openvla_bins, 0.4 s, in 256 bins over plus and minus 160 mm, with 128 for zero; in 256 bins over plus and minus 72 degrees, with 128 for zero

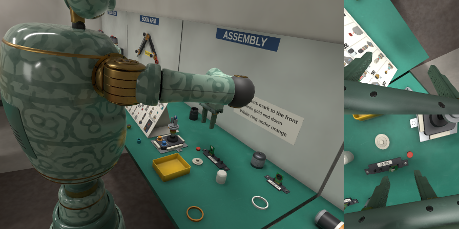R 162 39 989, -9 89 44, -49 -42 76, 48. L -343 -161 1282, -8 89 44, -93 -22 28, 110. Base. Camera 623, 8 -90 -44

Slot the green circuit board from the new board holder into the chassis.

148 182 141 128 127 127 112 128 128 128 128 128 128 255 128 128 128
